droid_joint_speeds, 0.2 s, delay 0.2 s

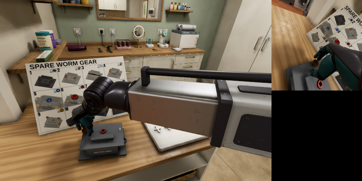R joints -70 82 141 -13 -48 22, 318 675 911, 1 -2 -100, 59 81 -1, 37, tips 15 21 122, 23 73 123, 6 74 123, -9 30 75, -18 31 67. Torso joints 696. Base. Camera -37 476 1297, 87 3 -50, 6 -100 4

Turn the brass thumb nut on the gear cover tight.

[0.28, 0.03, 0.132, 1.36, -0.84, -2.66, 0.60, 0.000, 0.000, 0.000, 0.000, 0.000, 0.000, 0.000, 0.000, 0.000, 0.000, 0.000, 0.000, -0.001, 0.002, 0.008, 0.000, 0.000, 0.000, 0.00]
